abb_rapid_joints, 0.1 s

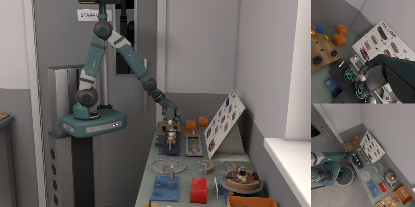R joints -60 9 137 -3 1, 261 384 98, -1 1 -100, 51 86 0, 18, tips 15 30 124, 24 63 125, 6 63 125. Torso joints 644. Base. Camera 1625 -812 627, -76 61 -23, 62 78 1
MoveAbsJ [-60.3,9.1,137.1,-3.3,0.9], vmax, fine, tool0;
g_MoveTo 17.9;
Set_thumb [15.1,30.0,124.3];
Set_index [23.9,62.5,125.0];
Set_middle [5.9,63.3,125.5];
Set_torso [644.5];
Set_base [0.0,0.0,0.0];

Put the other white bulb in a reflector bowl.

MoveAbsJ [-55.2,10.6,137.1,-4.6,0.1], vmax, fine, tool0;
g_MoveTo 3.4;
Set_thumb [15.4,37.8,122.4];
Set_index [23.9,60.2,124.8];
Set_middle [6.2,59.5,124.2];
